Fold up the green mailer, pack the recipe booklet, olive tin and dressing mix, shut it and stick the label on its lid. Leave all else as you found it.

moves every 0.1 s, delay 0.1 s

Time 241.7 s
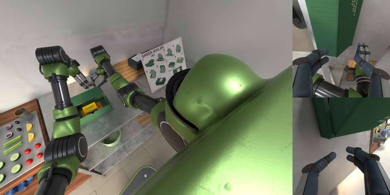C553 R411656399450579464436438454024t500479646i512520647m488520647e479617342 L414619369522596515442501582062t500540645i512461646m488461647e433610275 E450552

hold
hold
L499499498
hold
L500498497
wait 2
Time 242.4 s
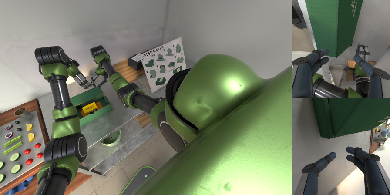C553 R411656399450579464436439454024t500479646i512520647m488520647e479617342 L414619369522596515442501582062t500540645i512461646m488461647e433610274 E450552

hold
R498511493499500499500 L502505496
R495522487497500498500 L503511493
R492532482496500497500 L504516490500501500500
R492533481496501497500 L504516490
R495529481497501498500 L505517489
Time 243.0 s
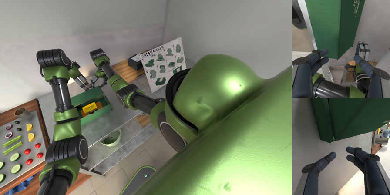C553 R409663395452579462435439456024t500479646i512520647m488520647e478618341 L415623367522596515442501582062t500540645i512461646m488461647e433614272 E450552

R499522483 L505517490
R501512488499500499500 L505518490
L505517491
L505518492
L504518492
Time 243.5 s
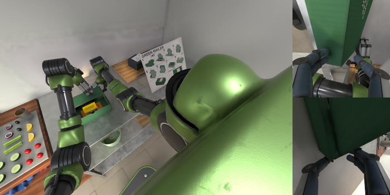C553 R408670391453579460433439458024t500479646i512520647m488520647e478620338 L417630364522596515443501582062t500540645i512461646m488461647e435620268 E450552

L504519493
L504519493
L504519493
L504518493
L503513495
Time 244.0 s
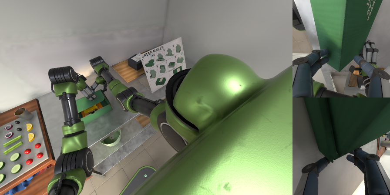C553 R408670391453579460433439458024t500479646i512520647m488520647e478620338 L418638361522596514443501582062t500540645i512460646m488461647e437625265 E450552

Li500501501
hold
hold
hold
L500504498502500502500t500498500i500501500m500502500
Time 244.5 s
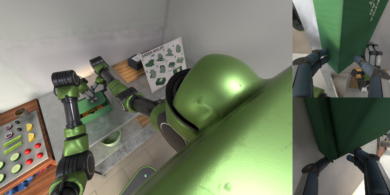C552 R408670391453579460433439458024t500479646i512520647m488520647e478620339 L419641361522596514443501582062t500540645i512460647m488461647e437626264 E450552

L501507498504499503500t500490500m500510500
L501510497506498504500t500496500i500503500m500503500
L501509497508498505500t500496499i500505499m500502499
L500508497509497506500t500496499i500509499m500504499
L499506499510497507500
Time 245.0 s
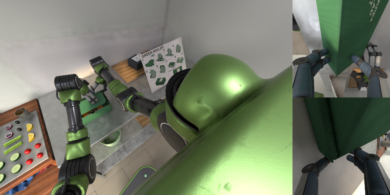C552 R408670391453579460433439458024t500479646i512520647m488520647e478620339 L419643360518596521442493581054t500534645i512462646m488466646e439632260 E450552

L499506499511496507500t500496500m500504500
L498505500511497507500
L499506499511497507500
Ri500499499 L499507498511497508500
L502512495512496509500
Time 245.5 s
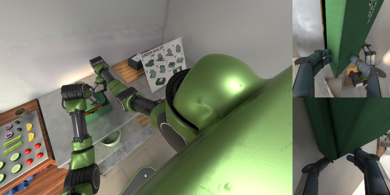C552 R408670391453579460433439458024t500479646i512520647m488520647e477620339 L418646361507593535439477576045t500530645i512467646m488469646e442639252 E450552

L504516492514495510500
L505519490511496508500
L506520489
L507514486498500502500t500496499i500504500m500505500
L507508481491502500500
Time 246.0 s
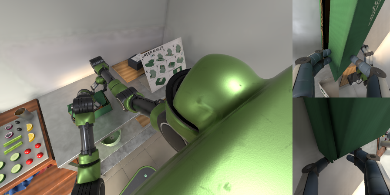C552 R408670391453579460433439458024t500479646i512520646m488520647e477620339 L420652358496588547439460569047t500532645i512467646m488468646e447646242 E450552

L502506478485502500500m500505500
Ri500500501 L497508477483503501500i500503500
L493512479484502502500
L492516480486502502500
L492517483489501501500t500495500i500503500
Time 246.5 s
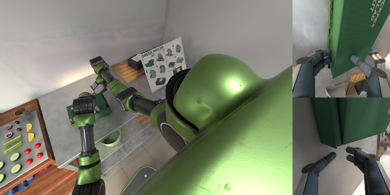C552 R408670391453579460433439458024t500479646i512520647m488520647e477620339 L420656350496595530442473577045t500532645i512469646m488469647e446645243 E450552

L493517486492500501500
L495514490495500500500t500495500i500504500m500505499
L497511494
Lt500496500i500503500m500504500
L499502499t500495499i500504499m500505499
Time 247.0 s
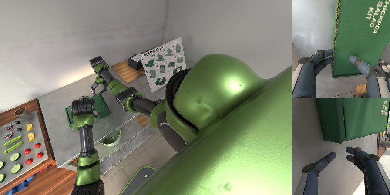C552 R408670391453579460433439458024t500479646i512520647m488520647e477620339 L418661346495598522443479580037t500527645i512473646m488473646e446646242 E450552

L500497499t500494499i500505499m500506499
L500489499t500493499m500506499
L499475499t500493499i500505499m500507499
L499463499t500506502i500497501m500497501
L500468498
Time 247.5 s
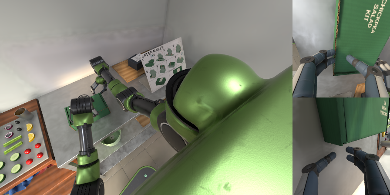C553 R408670391453579460433439458024t500479646i512520647m488520647e478620339 L418655345495598521443480580026t500521644i512477645m488478645e446644244 E450552

hold
Lt500503500
hold
hold
hold
L500499499501499501500
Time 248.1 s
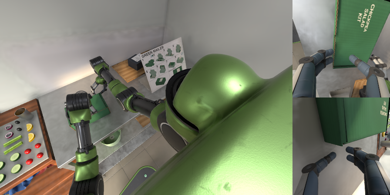C552 R408670391453579460433439458024t500479646i512520647m488520647e478620339 L418650345495598521443480580039t500529645i512473647m488473647e445643246 E450552

hold
L500499499
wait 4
L501499499
hold
hold
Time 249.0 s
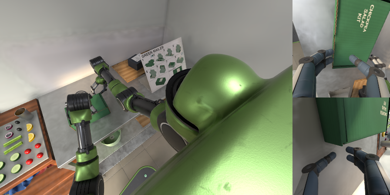C552 R408670391453579460433439458024t500479646i512520647m488520647e478620339 L418650346494597522442479579039t500529645i512473647m488473647e446643246 E450552

R500485504t500501500i500499500m500499500 L502498497502495494500t500495500i500505500m500505500
R501471510 L503498495505490488500
R504453516 L504497493507486483500i500505500m500505500
R507447516m500499500 L504498492507486482500t500496500i500504500m500504500
R507458511 L504498492507485482500t500494499i500505499m500505499
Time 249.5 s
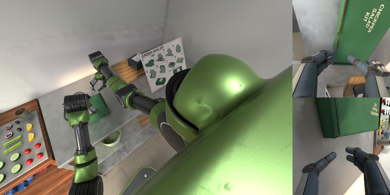C553 R409659395453579460433439458022t500480646i512519647m488519646e477615342 L420650344506596528430484570028t500524645i512478647m488478647e445644244 E450552

R505476505 L504498492507485482500t500498500i500502500m500502500
L505498492507485481500t500494499i500505499m500505499
L505497492506485481500t500501500i500499500m500499500
L505498492506485481500
L505497492505485481500t500502501
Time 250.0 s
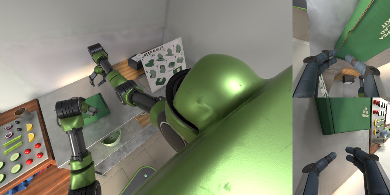C552 R410653397453579460433439458022t500480646i512519647m488519646e477613344 L422649342524589540415499552022t500520645i512481646m488481646e443647240 E450552

L505498492505485481500t500501501
L504498492504486482500
L503498494503490488500
L502498496502494493500
L501499498
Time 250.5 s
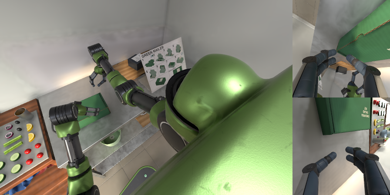C552 R410653397453579460433439458022t500480646i512519647m488519646e477613344 L424648340534580550408516537024t500521646i512480646m488480646e443648237 E450552

hold
hold
R500498498
hold
hold
R500498498
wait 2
R501497498 L500498498
R501494498e499494501 L500495498e499495501
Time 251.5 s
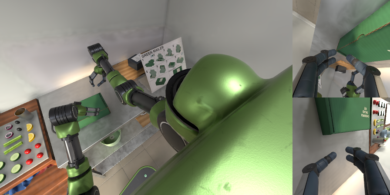C552 R410653397453579460433439458022t500480646i512519647m488519646e477613344 L424648340534579550408517536024t500521646i512480646m488480646e442648237 E450552

R501489498e499488501 L500490498e499490501
R500483498e499481501 L500483499e499483501
R500478498e499475501 L500478499e499477501
R500472498e499471501 L500472499e499473502
R501467498e499469502 L500468498e499471503
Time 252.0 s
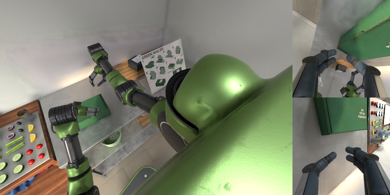C553 R410652397453579460433439458022t500480646i512519647m488519646e477612344 L424648340534579550408517536024t500521646i512480646m488480646e442647237 E450552

R501465498e498468502 L500466498e498470504
R501468499e499469502 L500468498e499471503
R500470499e499469502 L500470499e499472502
R500472498e499470501 L500472499e499472502
R500471498e499470501 L501472499e499472502
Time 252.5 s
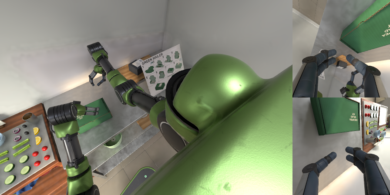C552 R410651397453579460433439458022t500480646i512519647m488519646e477611344 L424646340534579550408516536024t500521646i512480646m488480646e442647237 E450552

R500472498e499470501 L501473498e499472501
R500471498e499470501 L501472498e499472501
R501472498e499470501 L500473498e499472501
R501471498e499470501 L500471498e499472501
R501473498e499470501 L500472498e499472501
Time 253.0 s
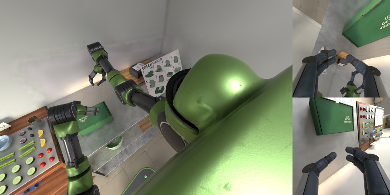C552 R410651397453579460433439458022t500480646i512519647m488519646e477612344 L424646340534579550408517536024t500521646i512480646m488480646e442647237 E450552

R500472498e499470501 L500472498e499472501
R500473498e499470501 L500473499e499472501
R500472498e499470501 L500473499e499472501
R500471498e499470501 L500472499e499472501
R501471498e499470501 L500472498e499472501
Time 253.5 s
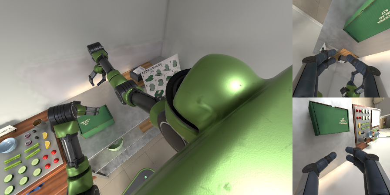C552 R410651397453579460433439458022t500480646i512519647m488519646e477612344 L424647340534579550408517536024t500521646i512480646m488480646e442647237 E450552

R501471498e499469501 L500471498e499472502
R501472498e499469501 L500472498e499472501
R500471498e499469501 L500472498e499472501
R500472498e499469501 L500472498e499472501
R500472498e499469501 L501472498e499472501
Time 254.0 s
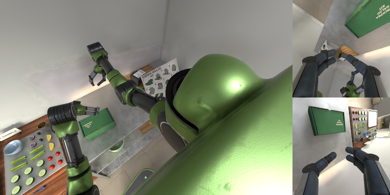C552 R410651397453579460433439458022t500480646i512519647m488519646e477613344 L424647340534579550408517536024t500521646i512480646m488480646e442648237 E450552

R500473498e499470501 L501473498e500472501
R501476498e499471501 L501477498e500473499
R501481498e499474501 L500482498e500477499
R501487498e499481501 L500487498e500484499
hold
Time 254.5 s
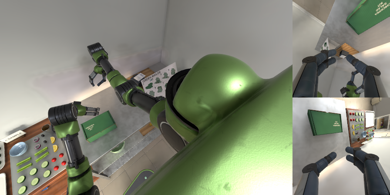C552 R410652397453579460433439458022t500480646i512519647m488519646e477613344 L424648340534579550408517536024t500521646i512480646m488480646e443648236 E450552

hold
hold
hold
B500497501
B499490505
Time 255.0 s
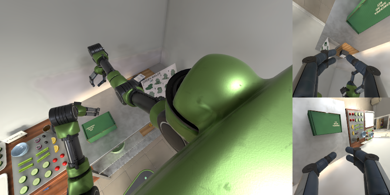C552 R411653397453579460433439458022t500480646i512519647m488519646e477613344 L424648340534579550408517536024t500521646i512480646m488480646e443649236 E450552

L501499499 B498480510
B497471514
B496462518
B496454521
B495448525
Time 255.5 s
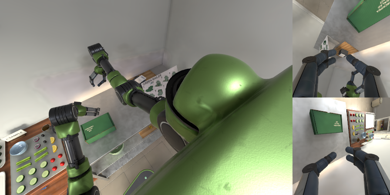C552 R411653397454579460433439458022t500480646i512519647m488519646e479613346 L424648340534579551408517536024t500521646i512480646m488480646e446649239 E450552

B495444527
B495441529
B495439529
B495438530
B495440529
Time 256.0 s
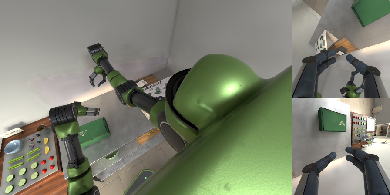C552 R410653397453579460433439458022t500480646i512519647m488519646e478613346 L424648340534579550408517536024t500521646i512480646m488480646e445649238 E450552

B495443527
B495448525
B496453523
B497460519
B497469515
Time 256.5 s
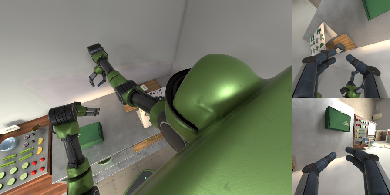C553 R410653396453579460433439458022t500480646i512519647m488519646e476613344 L423648340534579550408516536024t500521646i512480646m488480646e443649236 E450552

B498478510
B498488506
B499494503
B497492504
B494483509
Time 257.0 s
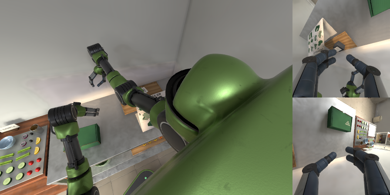C553 R410653396453579460433439458022t500480646i512519647m488519646e477613343 L423648339534579550408517536024t500521646i512480646m488480646e443649236 E450552

B489473514
B486464518
B483455522
B482448526
B480443529
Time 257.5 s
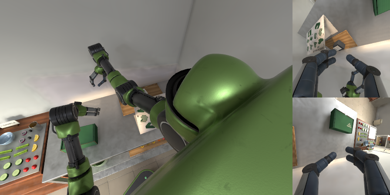C552 R411653397453579460433439458022t500480646i512519647m488519646e479614345 L424648340534579551408517536024t500521646i512480646m488480646e446649238 E450552

B479441530
B478440531
B478440531
B479441530
B480445528
